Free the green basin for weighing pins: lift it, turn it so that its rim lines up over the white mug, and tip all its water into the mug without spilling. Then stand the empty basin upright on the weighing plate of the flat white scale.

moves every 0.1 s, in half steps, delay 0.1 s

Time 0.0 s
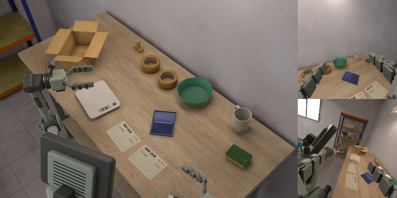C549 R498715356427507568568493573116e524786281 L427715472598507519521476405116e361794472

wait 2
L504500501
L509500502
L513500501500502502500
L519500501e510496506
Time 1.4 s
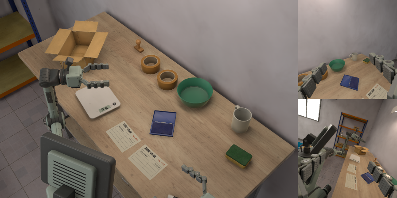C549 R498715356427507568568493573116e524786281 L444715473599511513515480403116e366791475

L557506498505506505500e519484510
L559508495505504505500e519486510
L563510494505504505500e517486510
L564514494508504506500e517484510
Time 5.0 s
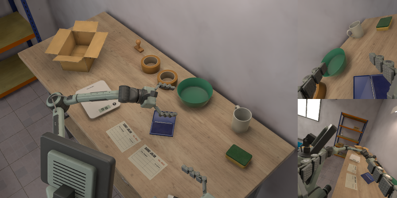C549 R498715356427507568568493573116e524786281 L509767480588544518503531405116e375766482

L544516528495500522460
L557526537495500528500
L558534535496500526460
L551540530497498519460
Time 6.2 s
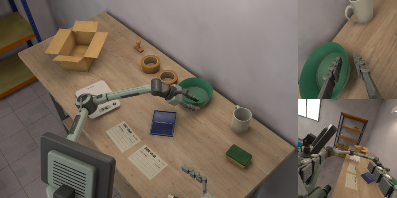C549 R498715356427507568568493573116e524786281 L534789494574566514496526403035e406771484

hold
L500502500500500500497
L500500500500500500465
L500500500
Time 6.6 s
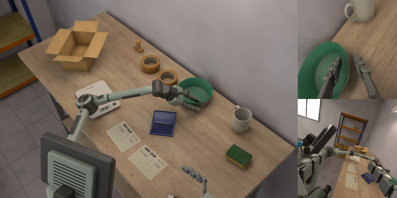C549 R498715356427507568568493573116e524786281 L534791494574566514496526403035e407772484

hold
hold
hold
hold
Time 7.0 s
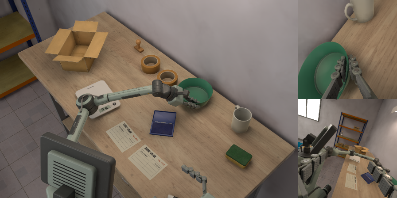C549 R498715356427507568568493573116e524786281 L534791494574566514496526403008e407772484

hold
hold
L500494500
L500484500
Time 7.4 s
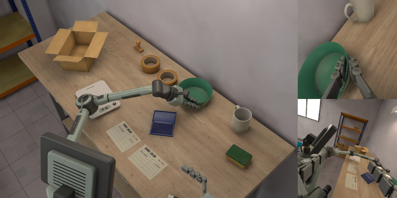C549 R498715356427507568568493573116e524786281 L534791494574566515496526404007e407772484

L501468498
L502456493502502500500
L505444488502504500500
L510432483501504498500
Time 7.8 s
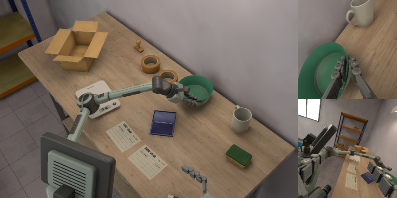C549 R498715356427507568568493573116e524786281 L535784494574566513495525403007e408770483

L516424473500506498500
L522422463497506497500
L527426454495508497500
L534432446493510498500
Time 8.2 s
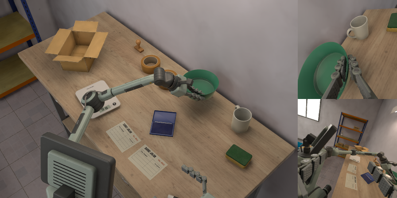C549 R498715356427507568568493573116e524786281 L539767487575565509491523403007e415765482

L541442436491510496500e547474484
L548452428490510494500e547478482
L551462425488510495500e550486479
L552470421486510495500e554490476
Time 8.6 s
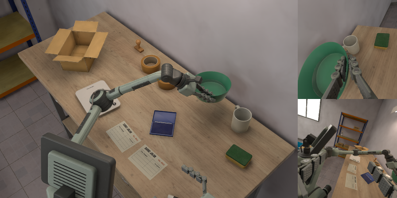C549 R498715356427507568568493573116e524787281 L549755472577563497484515402007e426760479

L553478416486510495500e551494474
L555482416486512495500e555494472
L555486418484512496500
L554492420484510496500
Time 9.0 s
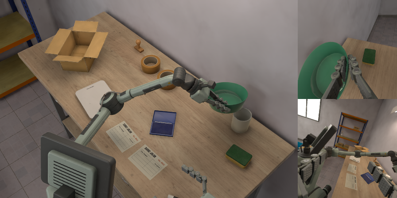C549 R498714356427507568568493573116e524786281 L561751454578560482475504403007e439758473

L551494425487510497500
L546492430487510497500
L537494441489508497500
L529498453491506498500
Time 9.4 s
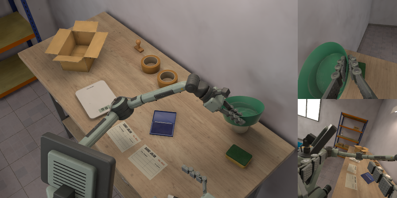C549 R498715356427507568568493573116e524786281 L572749437577556469468493406007e451758465

L525498467493506498500
L516498475496504499500
L509498485498502499500
L504496493
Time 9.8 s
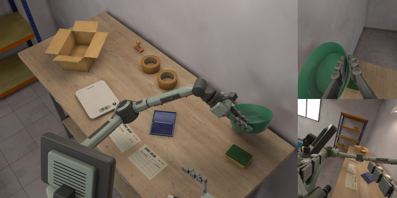C549 R498715356427507568568493573116e524786281 L577749430576554464464488407007e456758460

hold
hold
hold
hold
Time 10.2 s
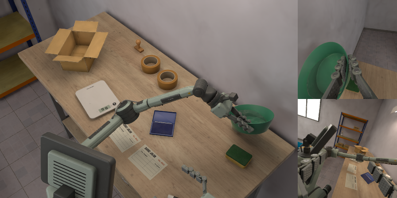C549 R498715356427507568568493573116e524786281 L577749430576554463464488408007e457758459

hold
hold
hold
hold
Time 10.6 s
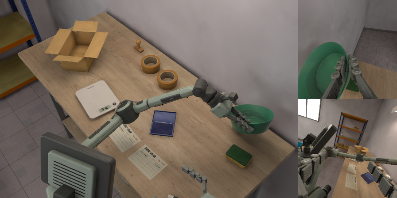C549 R498715356427507568568493573116e524786281 L577749430576554463464488408007e457758459

hold
hold
hold
hold
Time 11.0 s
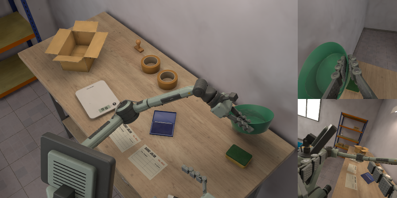C549 R498715356427507568568493573116e524786281 L577749430576554463464488408007e457758459

hold
hold
hold
hold
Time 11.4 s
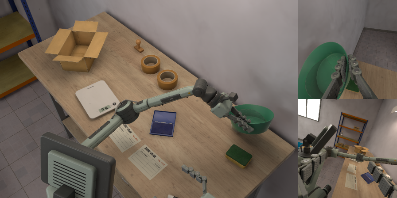C549 R498715356427507568568493573116e524786281 L577749430576554463464488408007e457758459

hold
hold
hold
hold
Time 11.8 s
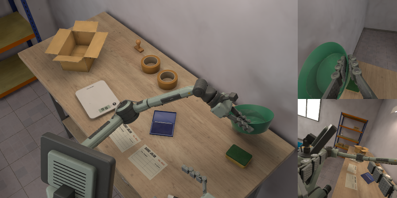C549 R498715356427507568568493573116e524786281 L577749430576554463464488408007e457758459

hold
hold
hold
hold
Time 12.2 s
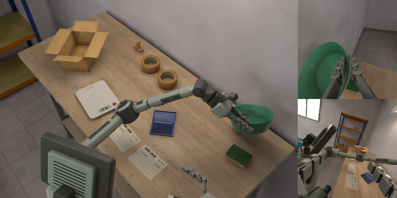C549 R498715356427507568568493573116e524786281 L577749430576554463464488408007e457758459

hold
hold
hold
hold
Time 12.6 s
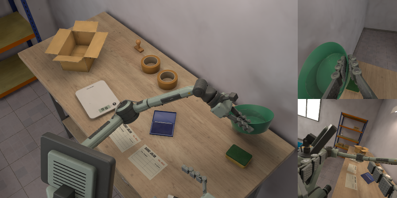C549 R498715356427507568568493573116e524786281 L577749430576554463464488408007e457758459

hold
hold
hold
hold
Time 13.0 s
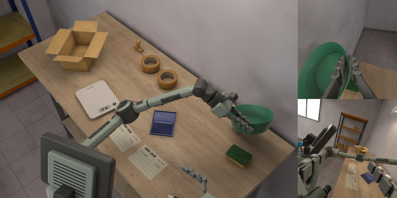C549 R498715356427507568568493573116e524786281 L577749430576554463464488408007e457758459

hold
hold
hold
hold
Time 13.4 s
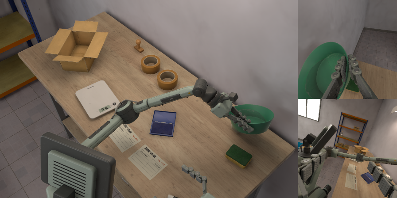C549 R498715356427507568568493573116e524786281 L577749430576554463464488408007e457758459

hold
hold
hold
hold
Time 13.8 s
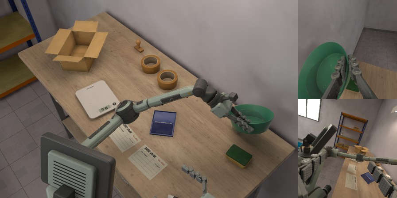C549 R498715356427507568568493573116e524786281 L577749430576554463464488408007e457758459

hold
hold
hold
L500496502498500499500
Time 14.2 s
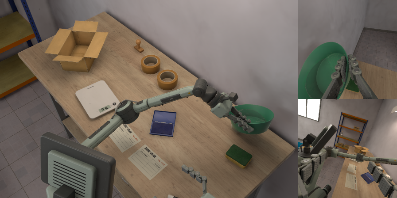C549 R498715356427507568568493573116e524786281 L577749430576554463464488408007e457758459

L499494502496500499500
L499494504494500500500
L500492506489500499500
L500492506487500499500
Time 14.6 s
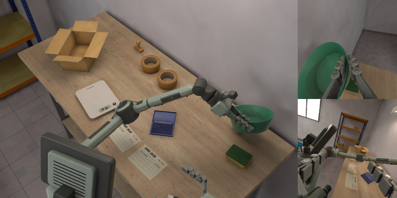C549 R498715356427507568568493573116e524786281 L577748430576552460464483408007e456758459

L501494510487500499500
L501496510485500498500
L499496511483500498500
L499494513485500498500
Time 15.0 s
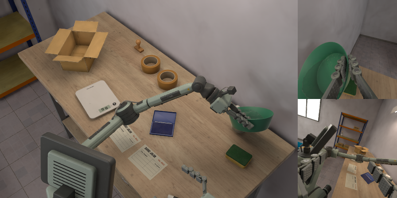C549 R498715356427507568568493573116e524786281 L577747432576546454463472411007e456761460

L499492513485500498500
L499490513485498498500
L499490511485498500500
L499492511487500499500
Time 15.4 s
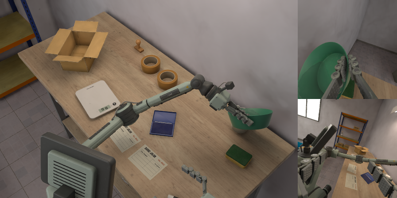C549 R498715356427507568568493573116e524786281 L577746435577539449464462415007e456763461

L498494509491500498500
L500494506492500500500
L500492506492500500500
L500494506491500498500
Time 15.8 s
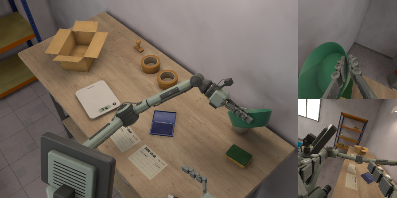C549 R498715356427507568568493573116e524786281 L577744437577534446463454419007e456764461

L500496506491500498500
L498496509492500500500
L498494509492500500500
L500494508489500499500
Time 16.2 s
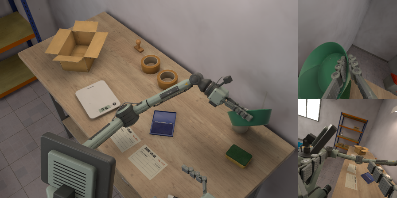C549 R498715356427507568568493573116e524786281 L577743439577530444463449422007e456766461

L500494508489500499500
L500494508489500499500
L499492511489500499500
L499494513489500499500
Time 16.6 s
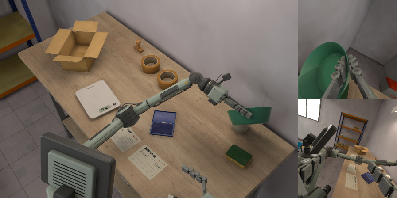C549 R498715356427507568568493573116e524786281 L577742441577524441463443427007e456767461

L500494515487500499500
L500494515485500500500
L498494515485500500500
L498492517485500500500
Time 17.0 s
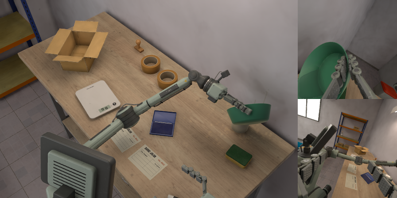C549 R498715356427507568568493573116e524786281 L576741444577518439463435433007e456768460

L499490521483500498500
L500492523479500499500
L499494529477500498500
L498492533475500498500
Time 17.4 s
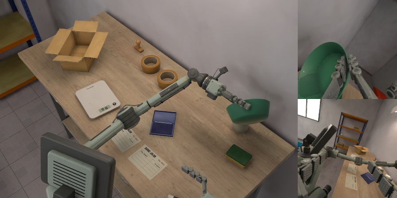C549 R498715356427507568568493573116e524786281 L576739449577508437462427444007e457769460

L497490538473498499500
L498488540468498498500
L498490542468500498500
L500492539471500499500
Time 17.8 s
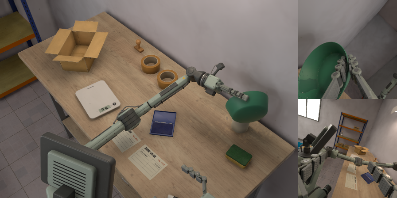C549 R498715356427507568568493573116e524786281 L576737458577493437461416462007e457771459

L499492529479500499500
L498496517487500499500
L500498508
hold
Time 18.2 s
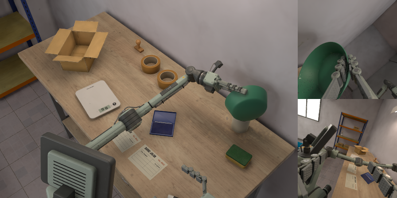C549 R498715356427507568568493573116e524786281 L575736463577484438460412474007e459769458

L500500500
hold
L500500500498500500500
L500500500
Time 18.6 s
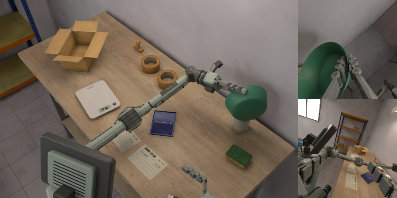C549 R498715356427507568568493573116e524786281 L575736463577484439461412474007e459769457

hold
hold
hold
hold
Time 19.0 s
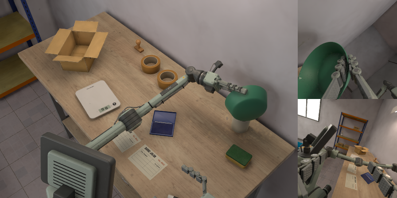C549 R498715356427507568568493573116e524786281 L575736463577483439461412474007e459769458

hold
hold
L497498497506498499500
L490498492512498499500
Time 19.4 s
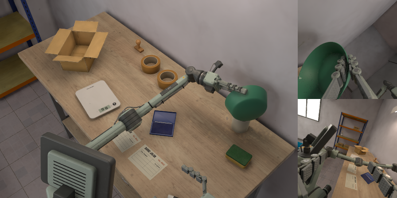C549 R498715356427507568568493573116e524786281 L575736463577484439461412474007e459769458

L479498489521496501500
L467496486530494503500
L453498485534492504500
L441500486534490504500
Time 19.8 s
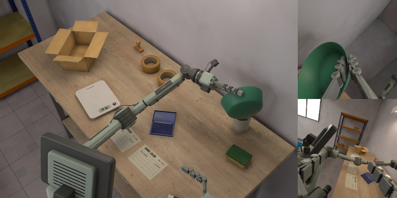C549 R498715356427507568568493573116e524786281 L570735461580496440463418456007e452773463

L432502493534488504500
L425502497533488506500
L421506499533488506500
L420510502533486506500
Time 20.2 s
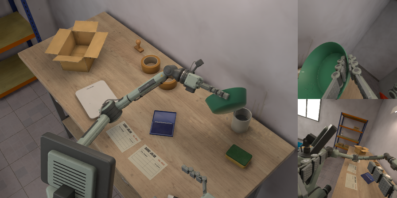C549 R498715356427507568568493573116e524786281 L554736459586514451473431433007e435776475

L419512506531486509500
L418512509532486510500
L417514513532484510500
L418518517530484513500
